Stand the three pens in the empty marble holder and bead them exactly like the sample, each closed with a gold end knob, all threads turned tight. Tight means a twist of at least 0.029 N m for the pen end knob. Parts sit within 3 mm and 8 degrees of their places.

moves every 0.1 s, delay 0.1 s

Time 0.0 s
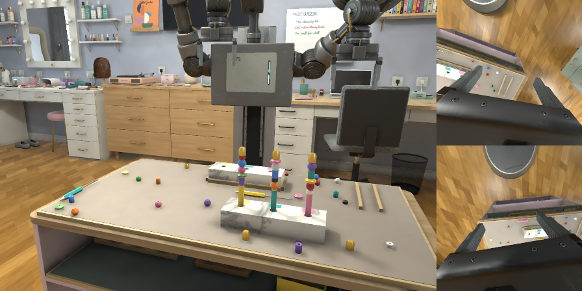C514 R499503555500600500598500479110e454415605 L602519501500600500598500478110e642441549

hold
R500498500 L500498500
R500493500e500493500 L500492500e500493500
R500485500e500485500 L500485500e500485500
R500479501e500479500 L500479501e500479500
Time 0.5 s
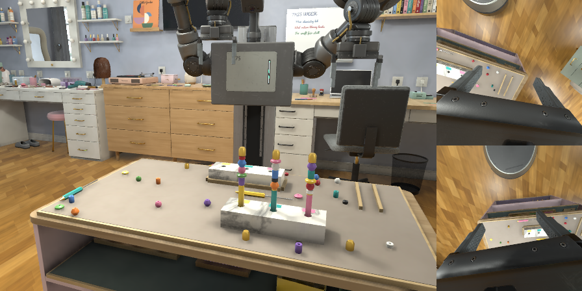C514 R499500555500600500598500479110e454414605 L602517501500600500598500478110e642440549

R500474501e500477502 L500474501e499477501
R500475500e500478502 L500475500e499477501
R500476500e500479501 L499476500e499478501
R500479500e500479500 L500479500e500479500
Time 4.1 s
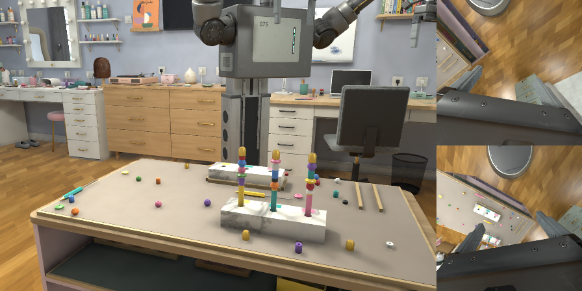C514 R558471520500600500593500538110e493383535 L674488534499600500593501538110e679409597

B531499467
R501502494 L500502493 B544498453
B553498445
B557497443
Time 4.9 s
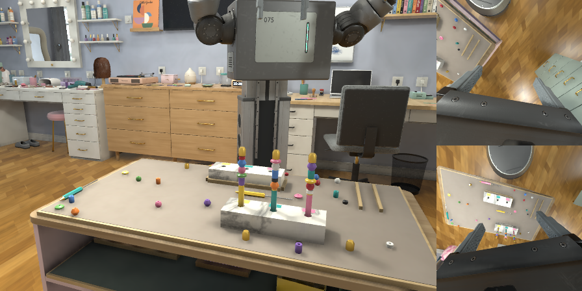C514 R541471482500600500599500512110e483383516 L656487465500600501599500512110e679409528

L502499505 B511500486
R502498505 B502500490
R501498505 B499500480
B499500463
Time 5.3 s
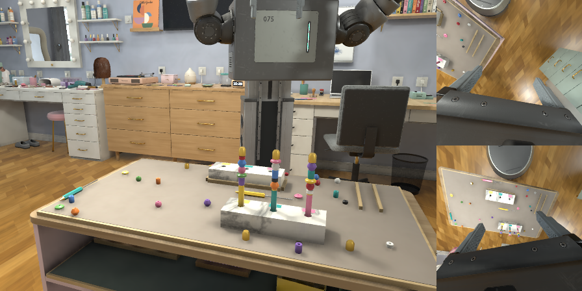C514 R537471480500600500600500507110e480383514 L651487456500600500600500506110e676409514

B500500448
R496501497 L496500496 B500500438
B500500432
B500500431
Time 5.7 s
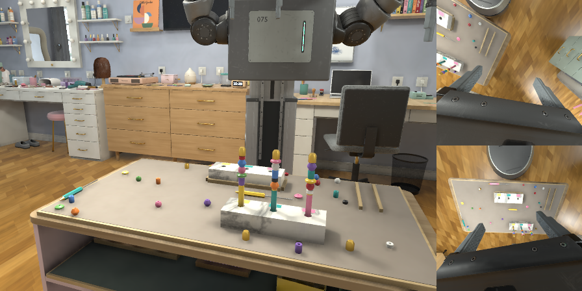C514 R521471483500600500600500490110e472383525 L630488441500600500599500490110e666409497

B500500435
B500500442
B500500454
B500500468
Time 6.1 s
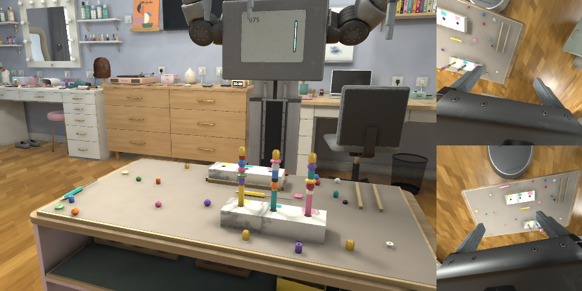C514 R504471492500600500596500471110e464383543 L603487430500600500596500471110e648409476

L502500501 B500500483
R502499500 L503500501
L503500501
hold
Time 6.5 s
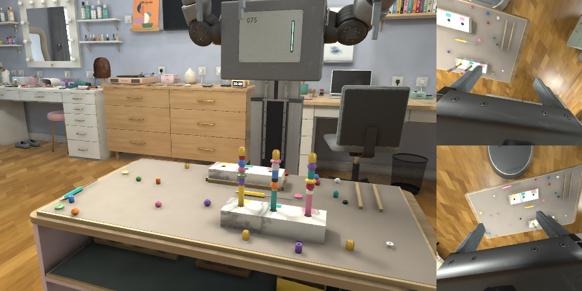C514 R501470494500600500594500467110e462383549 L597487428500600500594500467110e642409471

hold
hold
hold
hold
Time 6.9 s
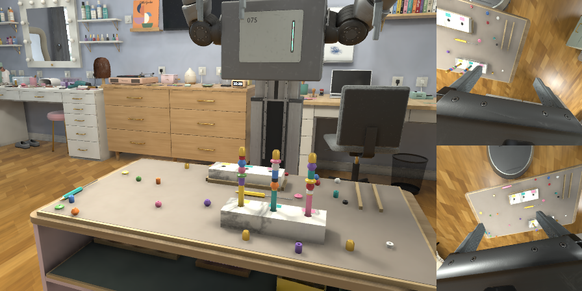C514 R501471494500600500594500467110e462383548 L597487428500600500594500467110e643409471

R501500500
hold
hold
R500508501500502500460e494505492 L492510502501509499460
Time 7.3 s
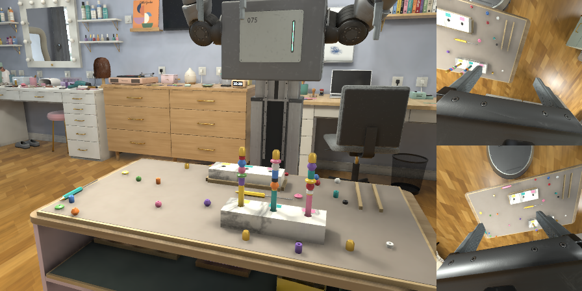C514 R501471494500600500595500467110e462383548 L597487428500600500594500467110e643409471

R501518502499505500460e489510484 L484521505502519498460
R500529502498508501460e490511480 L477530506504531497460
R501537502498511501460e495511479 L473534507505540496460
R502540503497514501460e500511477 L474534507505545495460
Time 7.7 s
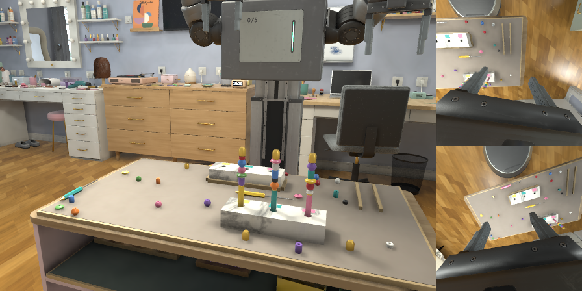C514 R501480495499600498591500459077e459386543 L590497430504600504578499437080e637411467

R502540503497515502460e504511476 L477532507504546495460e466514481
R502539504497516502468e509511475 L480528506503545495460
R502540504497518502500e513512474 L481527505502545494469
R502540504496519503500 L481526503501545493500e467513488
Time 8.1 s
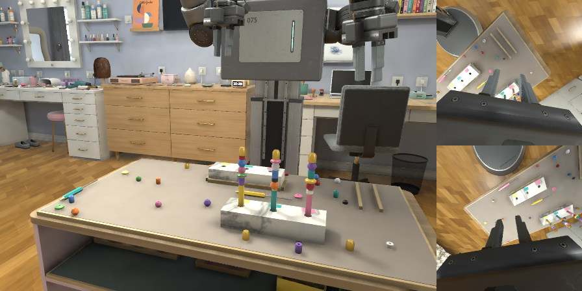C514 R502495496496600495581500442027e461391532 L581509433513599504529500404040e622416460

R501540504496520503500 L481525503500545493500
R501539503497521503500 L482525502498545494500
R502540503497521504500 L482524501497546494500
R502540504497521504500 L481523501497546494500e480514493
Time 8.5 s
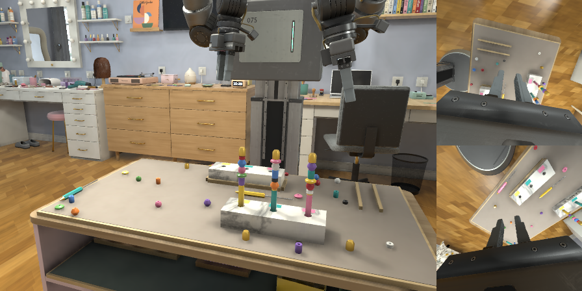C514 R503515497488599492557500418024e469398519 L572522434522597489455500411024e608420456

R501539504497522504500 L481522501496545495500e484516492
R501539504498522504500 L480523501495545496500
R501540505498521505500e520541467 L479523502494545497500e494521490
R501539505499520505500e509550466 L478523503494545499500e502525488
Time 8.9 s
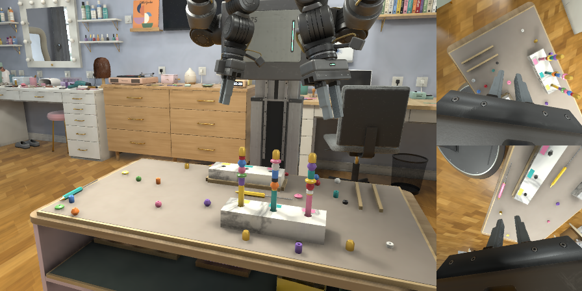C514 R503532499480598494528500404024e482410505 L564531435515594469409501459024e600426453

R502539505499520504500e503556468 L477523502493545500500e508526488
R502539505499520504500e501557472 L477523503493545501500e518534486
R502540505500519504500e499560476 L476523505494545501500e528538486
R502538505500517504500e496560481 L476523505494544502500
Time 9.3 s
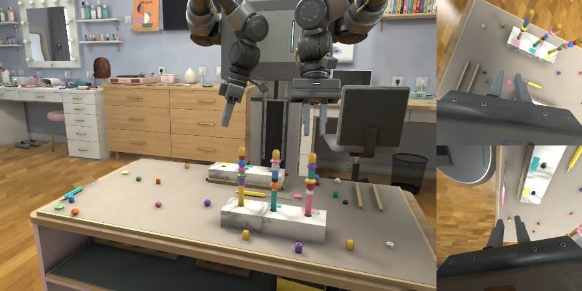C514 R504547501473596500502500400024e484433492 L555540436493591458401500517024e603438448

R502538505500515504500e499554486 L476523506494544504500
R502537505500513503500 L476524507495543505500
R502536505500512503500e506542495 L477523507496541505500
R502531504500509502500e500540497 L476525508497542506500
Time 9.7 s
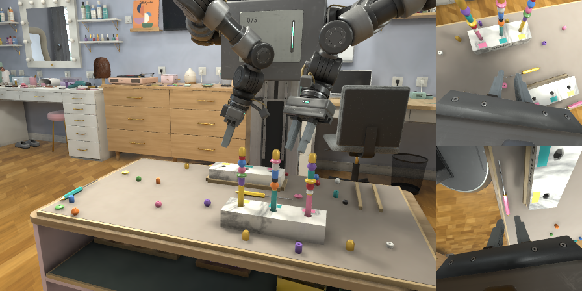C514 R505566503468595508476500403024e484456485 L543552439461586467437501578024e619455443

R501524503500506501500e497532498 L473527510498545507500
R500514501500504501500 L471531512499546508500
R500506501 L470534514500546508500
L473531513501539507500
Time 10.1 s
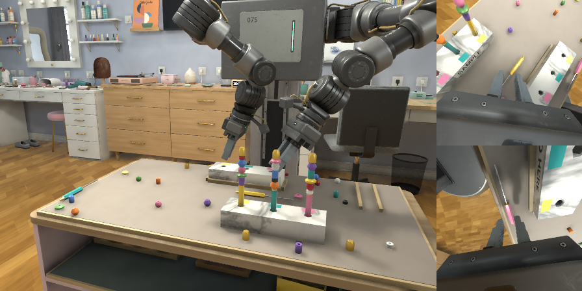C514 R505575504467594511468500405024e484470485 L532564444441581498497500600024e626472443

L478526510501529505500e468519498
L486516506501517503500e477510499
hold
R500499500
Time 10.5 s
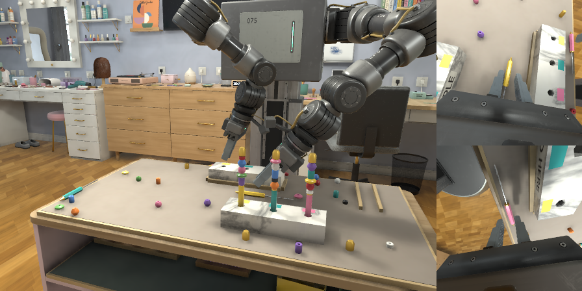C514 R505575504467594511468500405024e484470485 L524574448440577522534500594024e615480443

L501499500
hold
R500508499
R501518497
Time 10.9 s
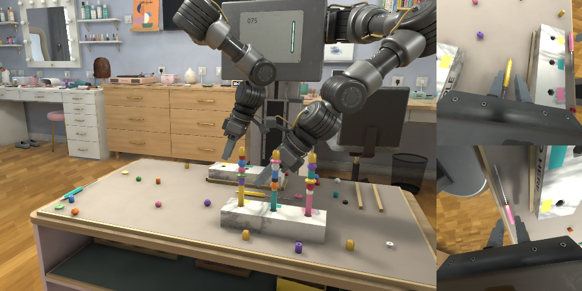C514 R505575504467594511468500405024e484470485 L524574448440577522534500594024e615480443

R501519498
R500513499
R500507500
R500504500500500499485
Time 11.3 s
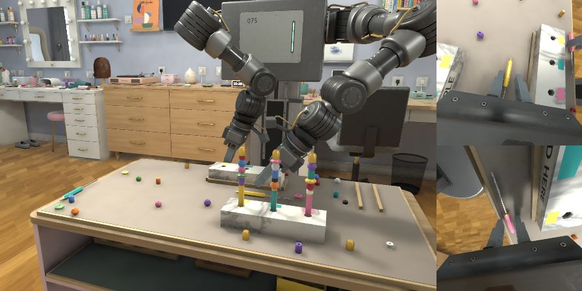C514 R505582504467594511468500405024e485476485 L524574447440577522534500594024e615480443

hold
R500500500500500500500
hold
hold
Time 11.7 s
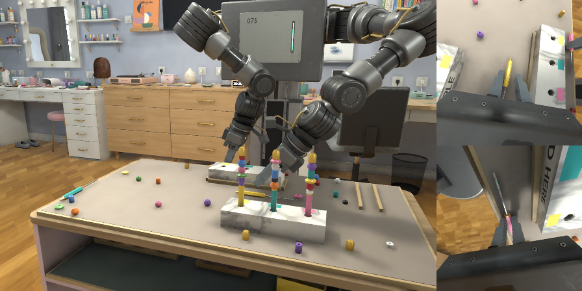C514 R506582504468594511468500405012e485476485 L524574447440577522534500594024e615480443

hold
hold
R501487500
R503474498499500497500
R508466492495500486500
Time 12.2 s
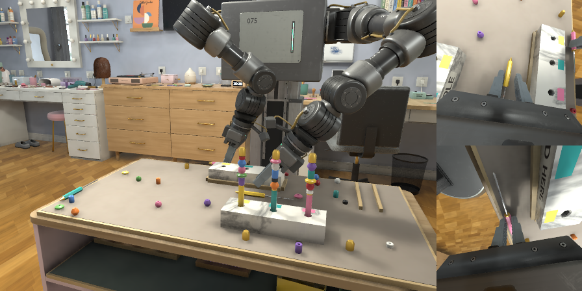C514 R506578503468594511468500405012e485475485 L524574447440577522534500594024e615480443

R514463487492500475500
R517466482490500469500
R519472480490501468500
R522477478489501467500
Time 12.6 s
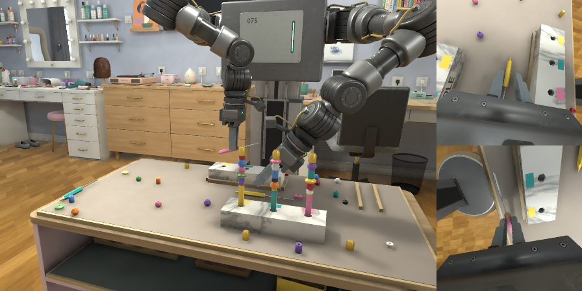C514 R512564497503600499468500405012e463463488 L524574448440577522534500594024e615480443

R523481477489500467500e428522533
R523484476489500468500e435536538
R523486474489501468500e445549541
R523490472489501468500e457556541
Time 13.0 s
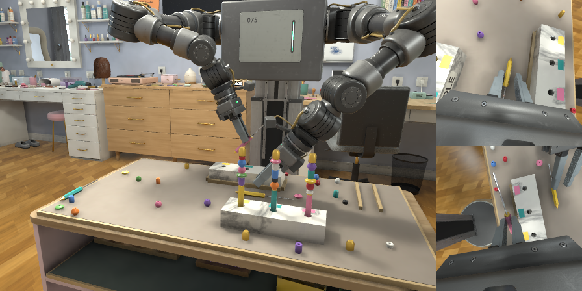C514 R522556488548586484468500405012e434471501 L524574447440577522534500594024e614480443

R524492471489501467500e469558539
R525494469489501467500
R524498468489501469500
R518507474491501477500
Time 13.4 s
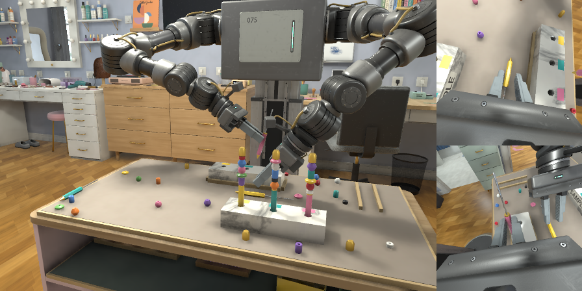C514 R531553477578557473467501406012e421494516 L524574448440577522534500594024e614480443

R511515483494501486500
R506513493497500493500
hold
hold
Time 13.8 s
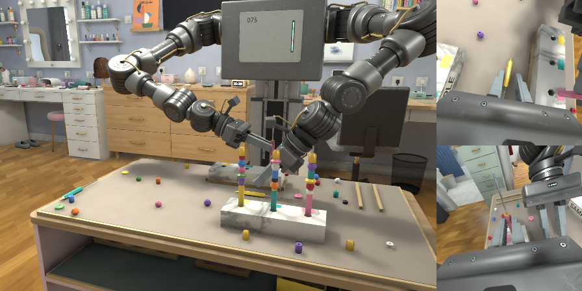C514 R536557469589535469467500406012e424509521 L524574447440577522534500594024e614480443

R500500500500501500500
hold
hold
R501504501500500499500 L500511500
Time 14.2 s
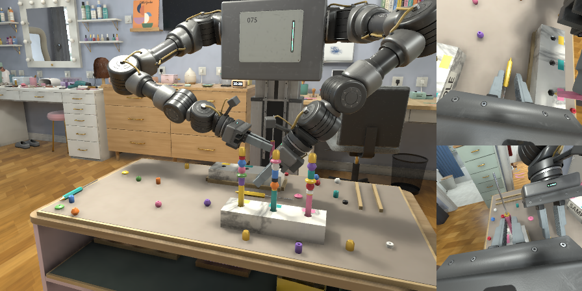C514 R536557469588534468466500406012e424510521 L524574447440577522534500594024e614480443

R501507501 L500521499
R501511500 L501520500
R500512499 L501511499
R500515500 L501506500
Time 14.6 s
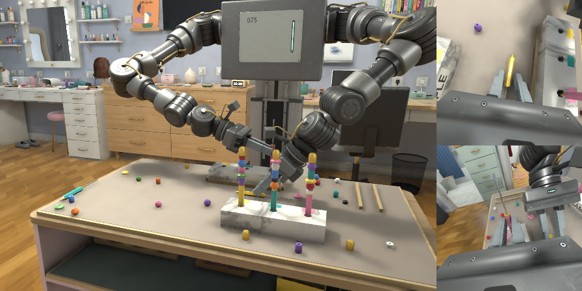C514 R537560469589534468466500406012e425512522 L524581447440577522534500594024e613485443

R500515501 L500503500500500500485
R500513501
R501509500
R501506500
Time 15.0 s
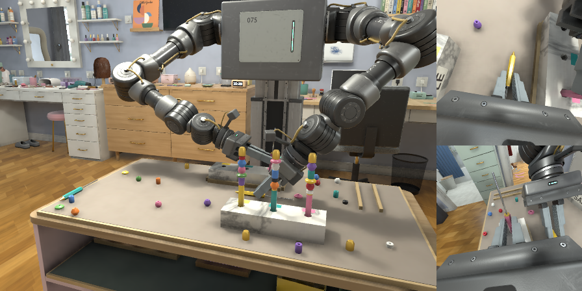C514 R537566469589534468466500406012e427515522 L524582447440577522534500594012e613486444

R500504501500500500520
L500500500
hold
hold
